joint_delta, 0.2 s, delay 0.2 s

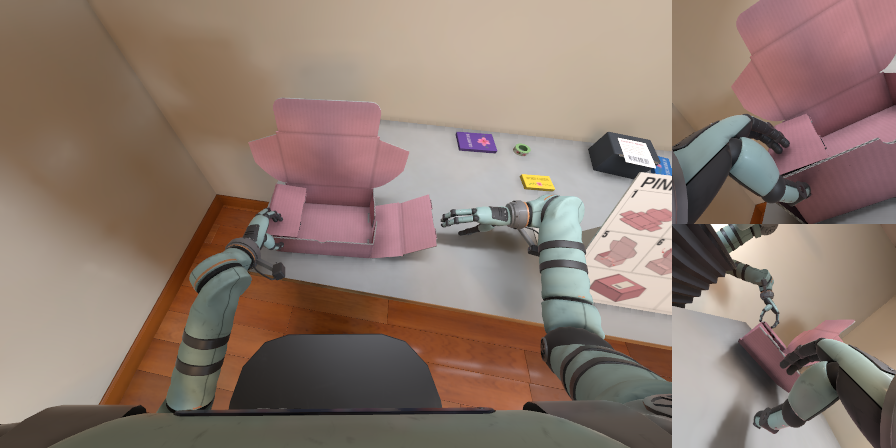R joints 18 30 17 77 141 -122 -46, 431 -303 62, 13 57 -81, 7 81 58, 60, tips 13 3 104, 18 75 105, 4 76 105. L joints -7 5 -17 133 14 -68 48, 410 131 87, 38 -30 -87, -92 -14 -36, 49, tips 12 -8 104, 18 -69 105, 4 -70 105. Torso joints 251. Base. Head 0 52. Camera 123 -3 583, 53 0 -85, -1 -100 0

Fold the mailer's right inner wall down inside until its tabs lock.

R504497501490490499492501t500500500i500500500m500500500 L503499504488509493503497t500500500i500500499m498507501 B500500500
